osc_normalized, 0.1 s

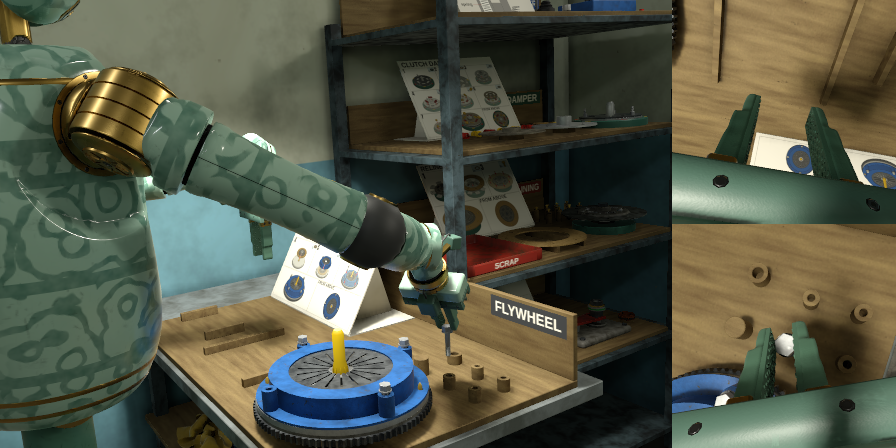R 622 -265 146, 56 13 -82, 22 -98 -1, 16. L 550 152 250, -1 0 -100, 30 95 0, 40. Base. Camera -384 -945 577, 72 67 -19, 67 -74 -7

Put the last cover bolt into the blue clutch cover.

[-0.043, 0.020, 0.073, 0.000, 0.000, 0.028, 1.00, 0.000, 0.000, 0.000, 0.000, 0.000, 0.000, 0.28, 0.000, 0.000, 0.000]
